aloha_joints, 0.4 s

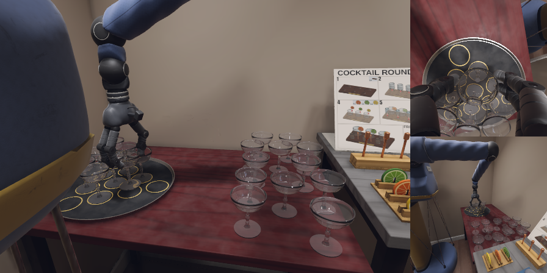R joints 95 10 -119 108 -63 -4 29, 612 74 139, 0 -1 -100, -92 39 0, 74, tips 0 -52 177, 15 41 178, -15 50 178. Torso joints 806. Camera -13 -315 446, 92 20 -34, 21 -98 -3
[1.657, 0.169, -2.071, 1.887, -1.091, -0.068, 0.508, 0.49, 0.000, -0.052, 0.177, 0.015, 0.041, 0.178, -0.015, 0.050, 0.178, 0.806]

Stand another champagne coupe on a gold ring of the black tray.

[1.640, 0.187, -2.076, 1.896, -1.066, -0.104, 0.496, 0.39, 0.000, -0.041, 0.176, 0.015, 0.032, 0.177, -0.015, 0.042, 0.178, 0.806]
